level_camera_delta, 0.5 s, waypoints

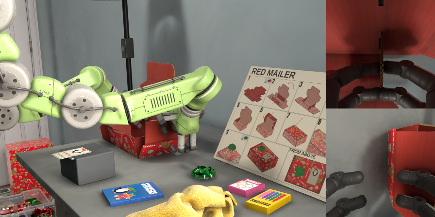R 12 344 1270, -32 73 60, -34 -68 65, 40, tips 18 -28 131, 18 28 131, -18 27 130, -18 -27 131. L -92 356 1568, 61 73 32, -46 -1 89, 0, tips 20 8 130, 18 -6 131, -18 -6 129, -18 4 129. Base. Camera 1169, -1 19 98, 100 5 0

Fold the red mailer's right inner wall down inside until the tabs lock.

R472488553505500503501t500500500i500501500m500500500r500500500 L497510501498499502500t498479481i500529473m500528477r500472477 B500500500
